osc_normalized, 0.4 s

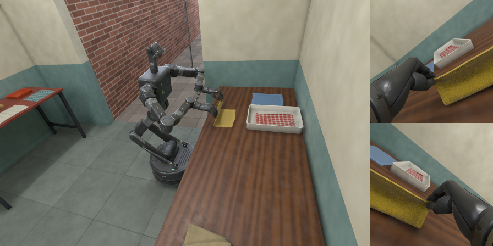R 529 -111 106, 54 5 -84, 84 -1 54, 0, tips 16 41 125, 22 52 126, 4 52 126, -12 47 122, -27 49 109. L 531 108 107, 54 -5 -84, -84 0 -54, 0, tips 16 -44 124, 22 -52 126, 2 -47 125, -12 -46 122, -28 -49 109. Base. Camera 818 -1388 986, -33 75 -58, 94 31 -13

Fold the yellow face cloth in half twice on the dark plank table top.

[0.118, -0.003, -0.034, 0.002, 0.183, 0.014, 1.00, 0.000, 0.000, 0.000, 0.000, 0.000, 0.000, 0.000, 0.000, 0.000, 0.000, 0.000, 0.000, 0.000, 0.000, 0.000, 0.108, 0.002, -0.040, -0.004, 0.174, 0.007, 1.00, 0.000, 0.000, 0.000, 0.000, 0.000, 0.000, 0.000, 0.000, 0.000, 0.000, 0.000, 0.000, 0.000, 0.000, 0.000, 0.000, 0.000, 0.000]
